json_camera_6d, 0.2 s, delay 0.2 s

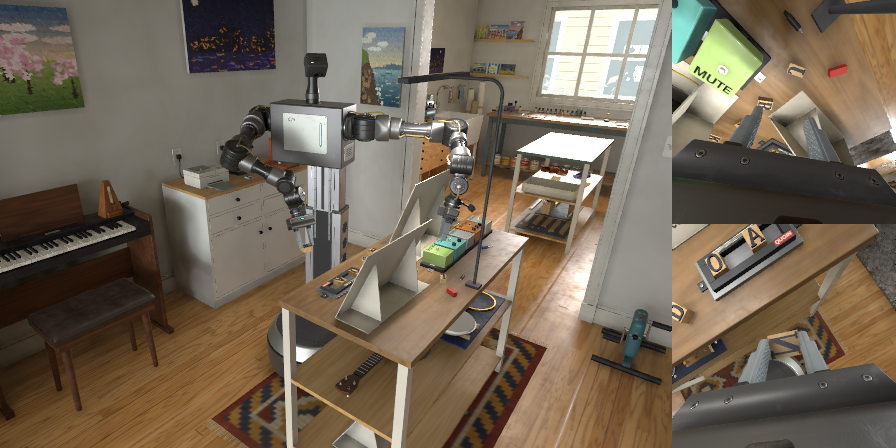R -124 85 1887, 25 97 -4, -84 19 -51, 41. L 424 45 1788, -24 94 24, -6 23 -97, 58. Base. Camera 893, 1 -93 -38
{"right": {"position": [-0.124, 0.085, 1.887], "rotation": [0.484, -0.163, -0.860, -0.839, 0.194, -0.509], "gripper": 0.041}, "left": {"position": [0.424, 0.045, 1.788], "rotation": [0.968, 0.251, 0.001, -0.059, 0.229, -0.972], "gripper": 0.058}, "base": [0.000, 0.000, 0.000]}

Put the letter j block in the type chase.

{"right": {"position": [-0.125, 0.085, 1.887], "rotation": [0.484, -0.162, -0.860, -0.838, 0.195, -0.509], "gripper": 0.031}, "left": {"position": [0.430, 0.128, 1.786], "rotation": [0.984, 0.130, -0.120, -0.158, 0.338, -0.928], "gripper": 0.058}, "base": [0.000, 0.000, 0.000]}
